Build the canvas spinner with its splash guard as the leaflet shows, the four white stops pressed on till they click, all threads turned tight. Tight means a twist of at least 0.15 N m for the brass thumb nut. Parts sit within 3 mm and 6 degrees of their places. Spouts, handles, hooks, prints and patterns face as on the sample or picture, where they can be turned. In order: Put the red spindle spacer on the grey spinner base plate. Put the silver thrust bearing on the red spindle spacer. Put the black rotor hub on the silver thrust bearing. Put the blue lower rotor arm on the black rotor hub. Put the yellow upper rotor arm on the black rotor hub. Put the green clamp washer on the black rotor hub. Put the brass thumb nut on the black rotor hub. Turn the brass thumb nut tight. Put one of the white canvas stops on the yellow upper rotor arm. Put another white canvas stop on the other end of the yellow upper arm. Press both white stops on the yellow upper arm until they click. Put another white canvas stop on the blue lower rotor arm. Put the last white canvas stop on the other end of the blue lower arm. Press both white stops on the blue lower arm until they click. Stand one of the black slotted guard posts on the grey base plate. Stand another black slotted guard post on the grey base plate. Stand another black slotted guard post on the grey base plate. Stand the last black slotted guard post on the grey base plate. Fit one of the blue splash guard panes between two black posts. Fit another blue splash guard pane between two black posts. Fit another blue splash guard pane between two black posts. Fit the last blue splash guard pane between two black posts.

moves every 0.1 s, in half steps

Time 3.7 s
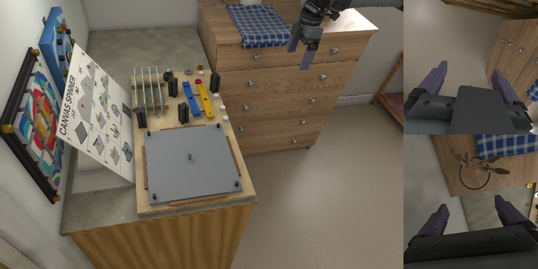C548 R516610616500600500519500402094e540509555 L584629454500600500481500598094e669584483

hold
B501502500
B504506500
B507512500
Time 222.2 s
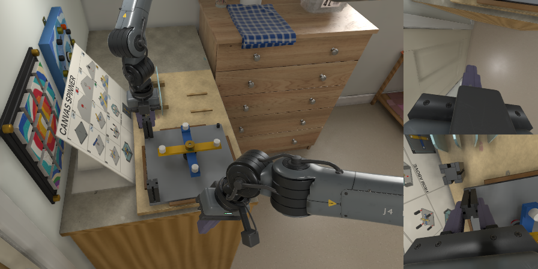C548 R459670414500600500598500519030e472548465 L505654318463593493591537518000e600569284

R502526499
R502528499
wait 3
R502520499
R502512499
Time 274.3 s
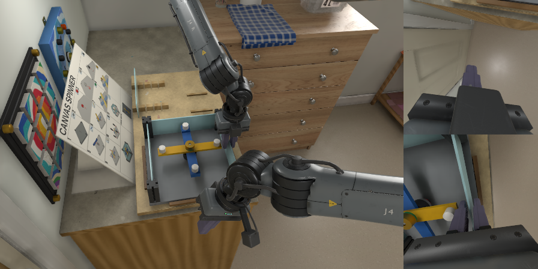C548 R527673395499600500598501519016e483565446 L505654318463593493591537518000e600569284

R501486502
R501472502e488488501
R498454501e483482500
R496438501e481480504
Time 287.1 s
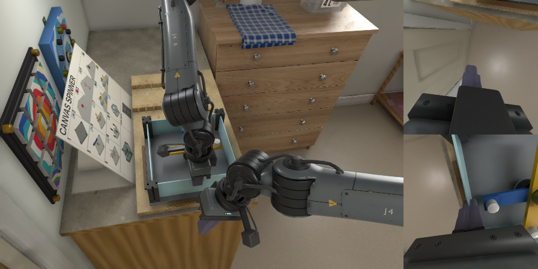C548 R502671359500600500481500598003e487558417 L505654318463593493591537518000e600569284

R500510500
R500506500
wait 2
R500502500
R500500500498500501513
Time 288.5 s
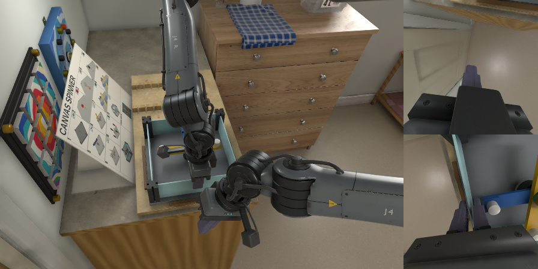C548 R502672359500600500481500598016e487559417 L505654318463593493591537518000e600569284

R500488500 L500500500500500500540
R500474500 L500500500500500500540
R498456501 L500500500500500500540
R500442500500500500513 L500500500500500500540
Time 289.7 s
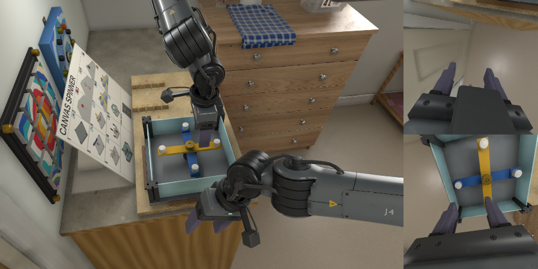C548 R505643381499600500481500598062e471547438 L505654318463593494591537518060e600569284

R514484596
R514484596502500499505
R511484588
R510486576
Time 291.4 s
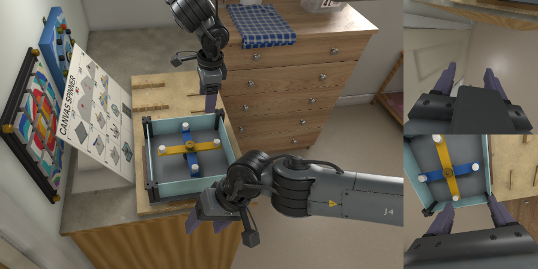C548 R508638407500600500481500598071e469542464 L505654318463593493591537518060e600569284

done
